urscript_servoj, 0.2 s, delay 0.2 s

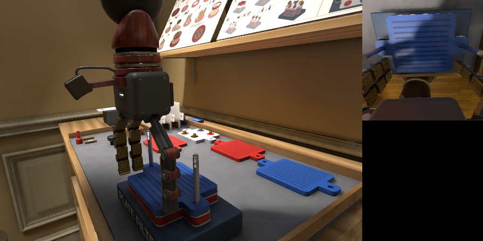R joints 1 23 52 101 1 4 -11, 418 -2 72, -1 0 -100, 16 -99 0, 132. Torso joints 426. Camera 350 -313 252, 38 90 -23, 92 -39 -4
servoj([0.0090, 0.4053, 0.9031, 1.7640, 0.0243, 0.0719, -0.1969])
rq_move(0)
set_torso([0.426])

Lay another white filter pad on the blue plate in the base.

servoj([0.0052, 0.3537, 0.8951, 1.8063, -0.0313, 0.0879, -0.1383])
